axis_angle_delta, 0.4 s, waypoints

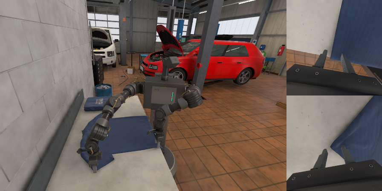R 673 -420 29, 0 0 -100, -95 -30 0, 44. L 416 -30 31, 0 0 -100, -95 -31 1, 44. Base. Camera 1236 -92 805, -91 -7 -40, -10 99 4

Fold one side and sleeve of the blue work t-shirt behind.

right position: 0.0 0.0 -1.5; rotation: 0.23 -0.49 -0.84 0.2
left position: 0.0 0.0 -1.6; rotation: 0.08 -0.88 0.48 0.1
base: 0.0 0.0 0.0
